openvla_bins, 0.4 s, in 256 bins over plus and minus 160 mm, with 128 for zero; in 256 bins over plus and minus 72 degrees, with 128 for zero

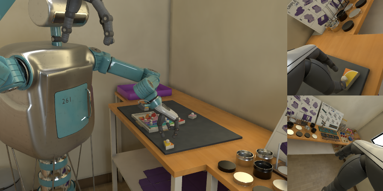R -125 -125 544, 0 97 26, 91 11 -40, 96, tips 15 -12 123, 21 106 124, 4 106 125. L 104 166 1052, 0 96 26, -99 -3 11, 17, tips 15 -25 124, 15 -69 126, 6 -44 74. Base. Camera 496, 0 -97 -26

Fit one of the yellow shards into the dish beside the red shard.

128 128 128 128 128 128 255 128 128 128 128 128 128 128 128 128 127 138 131 128 129 128 19 128 123 128 129 134 128 128 128 128 128 128 128
